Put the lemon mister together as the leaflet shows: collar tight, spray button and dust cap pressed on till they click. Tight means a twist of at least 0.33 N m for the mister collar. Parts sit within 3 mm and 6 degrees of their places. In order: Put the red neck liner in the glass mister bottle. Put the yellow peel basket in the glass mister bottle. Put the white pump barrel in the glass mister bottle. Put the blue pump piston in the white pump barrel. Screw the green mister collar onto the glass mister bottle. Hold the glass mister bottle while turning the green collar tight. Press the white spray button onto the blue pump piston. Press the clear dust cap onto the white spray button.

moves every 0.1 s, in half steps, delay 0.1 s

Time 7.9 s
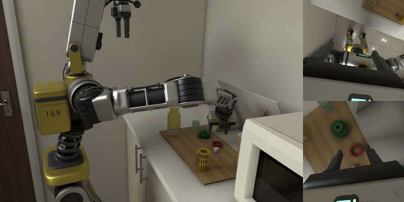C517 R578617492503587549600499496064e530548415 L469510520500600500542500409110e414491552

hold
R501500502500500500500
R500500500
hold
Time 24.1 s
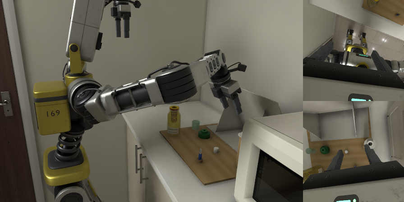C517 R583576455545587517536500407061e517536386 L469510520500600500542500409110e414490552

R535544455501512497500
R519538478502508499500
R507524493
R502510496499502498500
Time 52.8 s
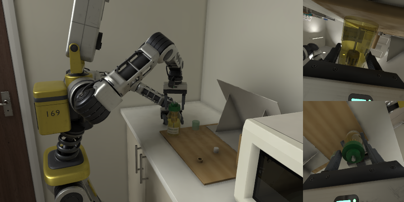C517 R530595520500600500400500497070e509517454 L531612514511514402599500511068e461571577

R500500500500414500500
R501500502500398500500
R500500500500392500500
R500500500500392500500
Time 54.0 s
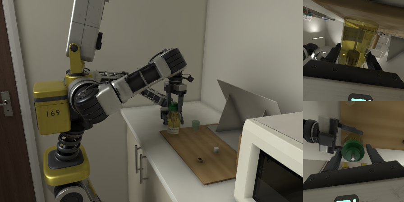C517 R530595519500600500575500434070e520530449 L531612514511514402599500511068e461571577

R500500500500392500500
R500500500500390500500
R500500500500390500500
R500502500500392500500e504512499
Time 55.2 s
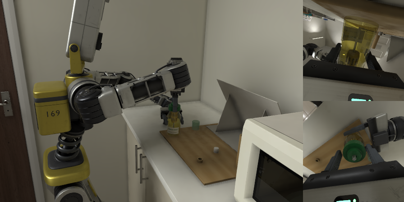C517 R530595520500600500485500599070e524540448 L531612514511514402599500511068e461571577

R500500500500454500500
hold
hold
hold
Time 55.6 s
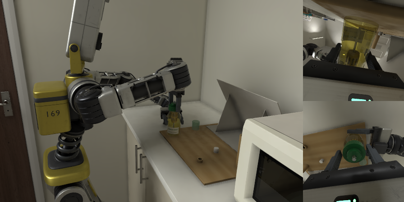C517 R530595520500600500466500594070e524541448 L531612514511514402599500511068e461571577

R500500500500500500482
hold
hold
hold
R502500499500518500500
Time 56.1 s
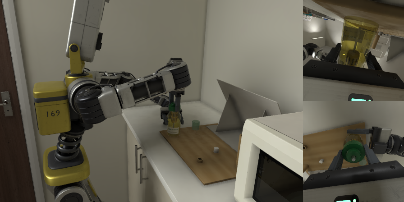C517 R530595520500600500465500594057e524541448 L531612514511514402599500511068e461571577

R502500499500548500500
R502500499500576500500
R500500500499596498500
R500500500499606498500
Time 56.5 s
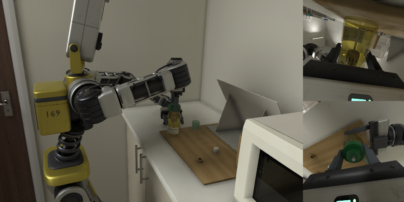C517 R530595520500600500507500600057e524539448 L531612514511514402599500511068e461571577

R502500499500608500500e494480502
R501500497500608500500
R501500497499610498500
R501500497499610498500
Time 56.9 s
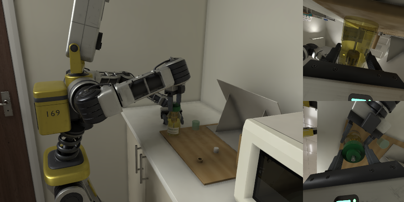C517 R530595520500600501578500563057e523536448 L531612514511514402599500511068e461571577

R502500499500608500500
R502500499500608500500
R499500498497608499500
R499500498497608499500e489478505
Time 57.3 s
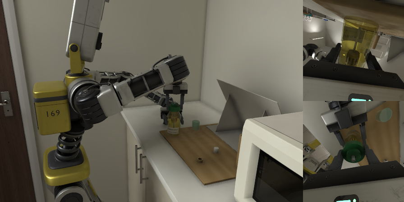C517 R530595520500600501599501485057e522533448 L531612514511514402599500511068e461571577

R499500498499608498500
R499500498499608498500
R499500498497608499500
R499500498497608499500
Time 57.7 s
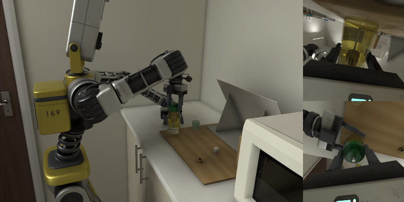C517 R530595520500600501557501418057e520529449 L531612514511514402599499511068e461571577

R499500498497608499500e482476509
R499500498497608499500
R499500498497608499500
R499500498497608499500
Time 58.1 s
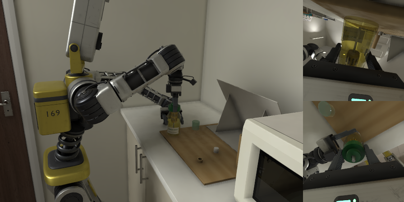C517 R530596520500600501478501402057e516525451 L531612514511514402599500511068e461571577

R499500498500608500500
R497500499500608500500
R497500499498610501500
R497500499498602501500
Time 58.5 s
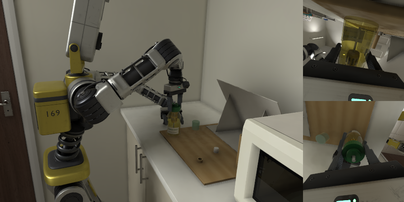C517 R530596520500600501413500450057e513520453 L531612514511514402599500511068e461571577

R499500498500588500500
R500498500500560500500
R500498500498528501500
hold
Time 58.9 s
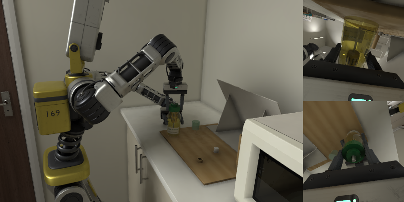C517 R530596520500600500400500503057e510518454 L531612514511514402599500511068e461571577

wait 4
R499496498
hold
hold
hold
R497498499500500500513
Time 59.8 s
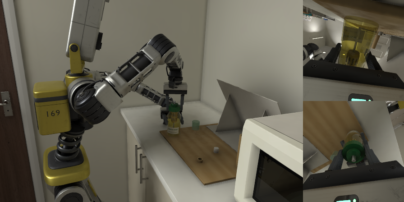C517 R530596520500600500400500505057e510518454 L531612514511514402599500511068e461571577

hold
R500498500
hold
R500502500500484500500
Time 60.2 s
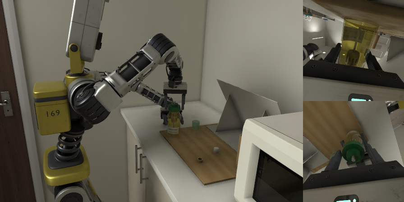C517 R530595520500600500400500505070e510518454 L531612515511514402599500511068e461571577

R500502500500454500500
R500500500500428500500e511510495
R500500500500410500500
R499500498500400500500
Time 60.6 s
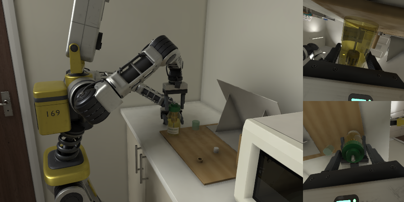C517 R530595520500600500410500456070e513520452 L531612515511514402599500511068e461571577

R500502500500398500500
R500500500500398500500
R500500500500396500500
R500500500499396498500
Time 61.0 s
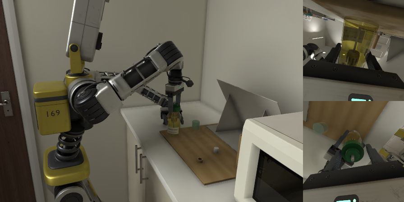C517 R530595519500600500467500405070e517525450 L531612515511514402599500511068e461571577

R502500499500398500500
R500500500500398500500
R500500500500398500500e508512497
R500500500500398500500
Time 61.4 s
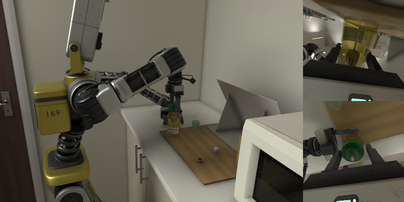C517 R530595519500600500543500410070e519529449 L531612515511514402599500511068e461571577

R500500500500398500500
R500502500500398500500
R500500500500398500500
R500500500500396500500
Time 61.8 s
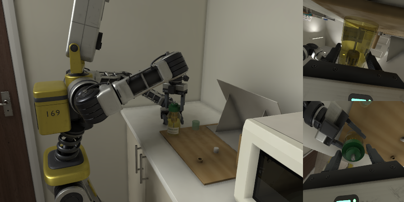C517 R530595519500600500594500466070e521533448 L531612515511514402599500511068e461571577

R500500500500396500500
R500500500500398500500
R500500500500398500500e503508498
R499502498500398500500
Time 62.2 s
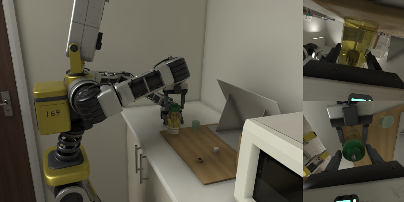C517 R530595519500600500590500543070e523536448 L531612515511514402599500511068e461571577

R500500500500398500500
R500500500500398500500
R500500500500396500500
R500500500500396500500
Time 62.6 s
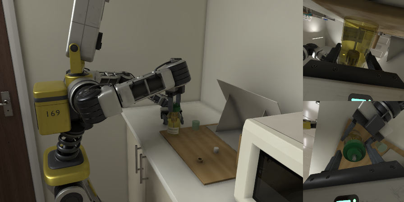C517 R530595519500600500533500594070e524539447 L531612515511514402599500511068e461571577

R500500500500398500500
R500500500500406500500
R500500500500416500500
R500500500499442498500e499500503
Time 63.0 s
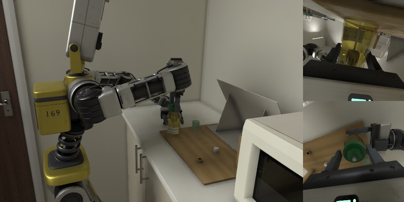C517 R530595519500600500463500593070e525542447 L531612515511514402599500511068e461571577

R500500500500474500500
hold
hold
hold
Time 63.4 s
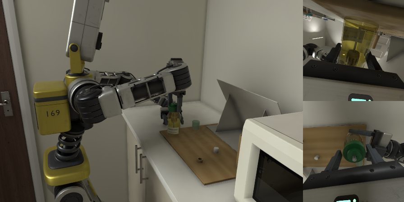C517 R530595519500600500453500588070e525541447 L531612515511514402599500511068e461571577

hold
hold
R500502500
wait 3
R500500500500500500481
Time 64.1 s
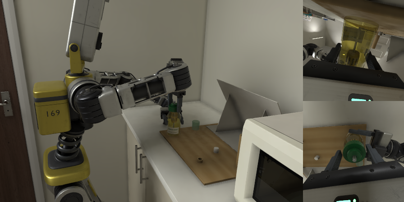C517 R530596519500600500453500588070e525542447 L531612515511514402599500511068e461571577

hold
hold
hold
R500500500497516499500
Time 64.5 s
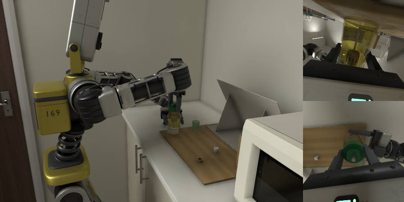C517 R530596520500600501453499588057e525542447 L531612514511514402599500511068e461571577

R500500500497544499500
R502500499499570498500
R501500497500590500500
R501500497500598500500
